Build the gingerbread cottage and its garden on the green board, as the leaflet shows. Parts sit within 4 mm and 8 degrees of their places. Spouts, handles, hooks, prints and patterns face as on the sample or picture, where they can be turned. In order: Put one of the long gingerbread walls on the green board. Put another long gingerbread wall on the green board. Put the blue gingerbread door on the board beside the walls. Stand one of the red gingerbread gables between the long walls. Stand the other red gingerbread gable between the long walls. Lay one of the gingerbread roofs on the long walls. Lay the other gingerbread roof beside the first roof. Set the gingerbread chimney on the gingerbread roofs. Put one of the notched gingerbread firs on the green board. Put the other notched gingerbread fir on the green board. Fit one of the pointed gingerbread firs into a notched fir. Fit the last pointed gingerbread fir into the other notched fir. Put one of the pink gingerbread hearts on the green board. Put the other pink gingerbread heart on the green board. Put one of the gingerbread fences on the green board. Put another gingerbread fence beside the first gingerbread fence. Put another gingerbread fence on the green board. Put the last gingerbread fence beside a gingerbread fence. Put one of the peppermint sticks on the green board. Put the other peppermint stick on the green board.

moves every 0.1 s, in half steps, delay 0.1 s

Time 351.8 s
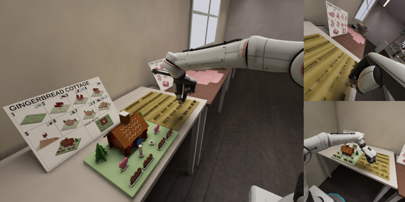C527 R534593427504600506555493583000t521555676i534575678m509578678r485561580l469559572e588519318

R439500411
R439498413
R439500413
R439502413
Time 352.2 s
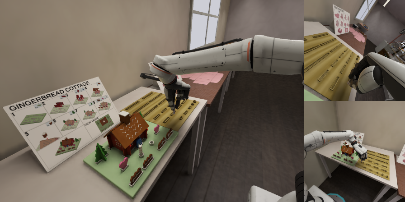C527 R522593410503600505555494583000t521555676i534575678m509578678r485561580l469559572e587519314

R439500411
R439500411
R439502413
R439504413
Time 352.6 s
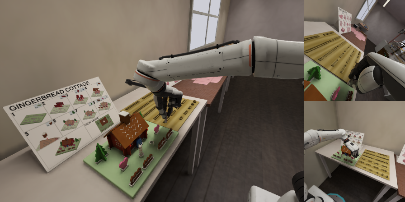C527 R508593389503600505555494583000t521555676i534575678m509578678r485561580l469559572e583519309

R439504413
R443506420
R450510430
R464512449
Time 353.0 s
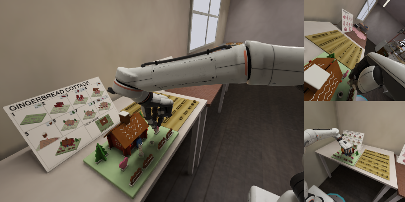C527 R497595374503600505555494583000t521555676i534575678m509578678r485561580l469559572e578520307

R478510469
R491508484
R495506493t502507498m500496498
Rt502506499i499495498m500497499
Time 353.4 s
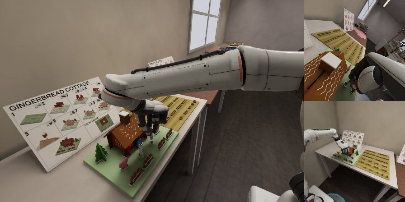C527 R492597367503600504555495583000t521555676i534575678m509578678r485561580l469559572e574522306

R502500500498500502500
hold
hold
hold
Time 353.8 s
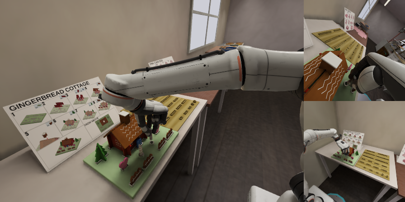C527 R492597367503600503555496583001t521554677i534574678m509578678r485561580l469559572e575522306

hold
hold
R504498501
hold
hold
R502500500
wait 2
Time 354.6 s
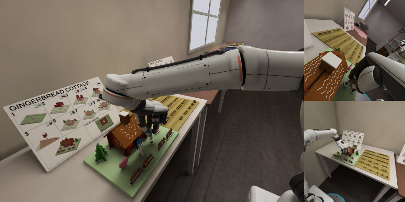C527 R492597367503600503555496583001t521554677i534574678m509578678r485561580l469559572e575522306

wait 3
R504510499502498500500
R504520499504498501500
R502522498504500501500
R502518500
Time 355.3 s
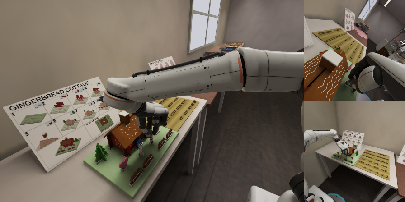C527 R492600367503600505555494584001t521554677i534574678m509578678r485561580l469559572e575521306

R502518500
R504516501
R502510500
R502504500
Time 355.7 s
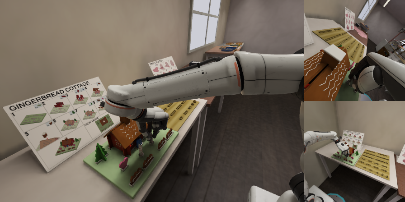C527 R492604367503600505555494583001t521554677i534574678m509578678r485561580l469559572e574522306

R502502498
hold
hold
hold
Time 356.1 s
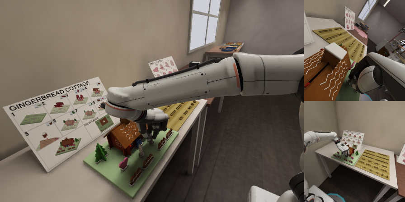C527 R492605367502600505555494583001t521554677i534574678m509578678r485561580l469559572e574522306

Rt501503499i499498499m500498499
R502496500t500501500i500499500m500499500
Rt500499500i500501500m500501500
Rt500498500i500502500m500502500
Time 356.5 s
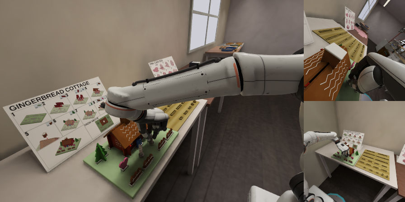C527 R492605367502600505555494583002t521554677i535575679m509578678r485561580l469559572e574522306

Rt500498500i500502500m500503500
Rt500497500i500503500m500503500
Rt500492500i500511500m500509500r500497504l500500503
Rt500489500i499515500m500512500r501495505l500499505
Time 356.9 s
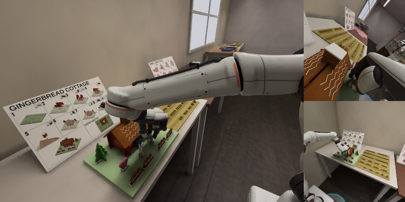C527 R492605367502600505555494583012t521549677i535580678m509584678r485560581l469559573e574522306

Rt500492500i499511500m500508500r500498508l501496506
Rr500499505l501498507
Rr500499504l500500504
Rr500500503l500501504
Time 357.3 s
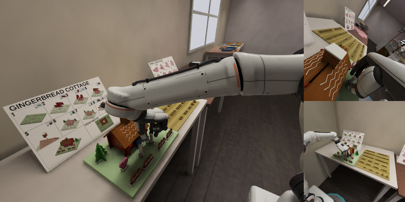C527 R492605367502600505555494583029t521541677i534591678m509592678r486556589l469556581e574522306

Rr500500503l501500502
Rr500500503
Rr500500503l501499501
R504494501r500501502
R504478501l500499501
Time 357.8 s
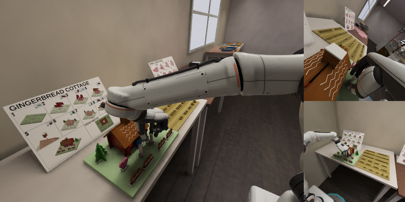C527 R492605367502600505555494583029t521541677i534591678m509592678r486556592l470556584e574522306

R502458500500498500500
R502436500500496500500
R504420501500492500500
R510414500500482500500
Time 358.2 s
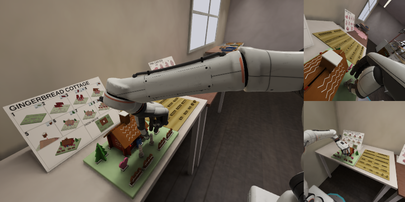C527 R492594367502600505553494585029t521541677i534591678m509592678r486557594l469555585e577520305

R515418499500472500500t500498500i500503500m500502500
R516432499498466500500t500492500i500508500m500508500
R516450499498466500500t500487500i500513500m500513500
R516464499500466500500t500484500i500516500m500516500
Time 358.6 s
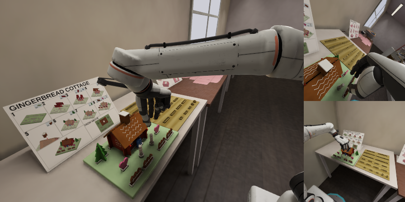C527 R495578367502600505534495594040t521536677i534597678m509597678r486557594l469555585e588517302

R516468499500466500500t500483500i500517500m500517500
R516474499498466500500t500482500i500517500m500517500
R516476501498464502500
R518478502498464502500
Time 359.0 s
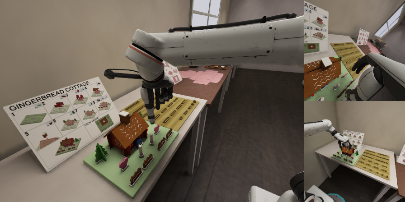C527 R498572367501600504508496600084t521514677i534619679m509619678r486557594l469555585e599515300

R518480500500466502500
R516484499500468502500
R515486499500468500500
R512488501498472500500
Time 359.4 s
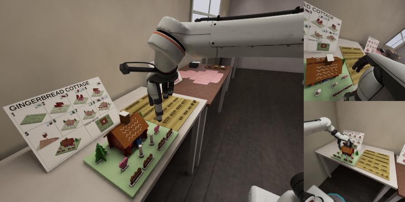C527 R501569367500600504481496598090t521511677i534622678m509622678r486557594l469555585e609515296

R512492501498476502500
R508494502500484502500
R506496499500490500500
R504498499
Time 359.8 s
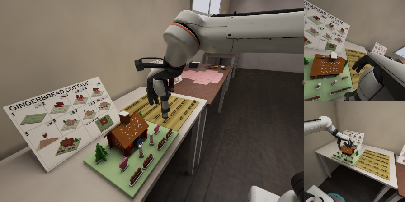C527 R503567367500600503466497594090t521511677i534622678m509622678r486557594l469555585e613515294

hold
R502498502500500502500
hold
hold
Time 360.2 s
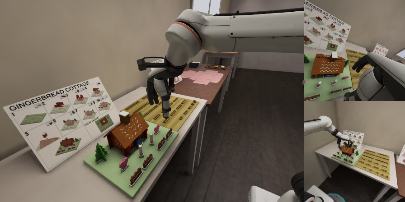C527 R503567367500600503464497593090t521511677i534622678m509622678r486557594l469555585e614515294

hold
hold
hold
hold
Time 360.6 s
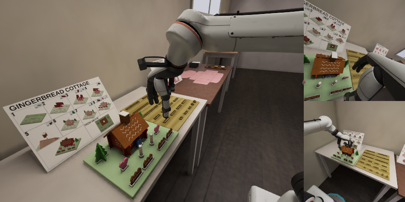C527 R503567367499600503465497593090t521511677i534622678m509622678r486557594l469555585e614515294

hold
hold
hold
hold
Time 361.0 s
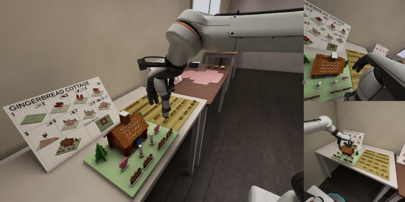C527 R503567367499600503465497593090t521511677i534622678m509622678r486557594l469555585e614515294

done
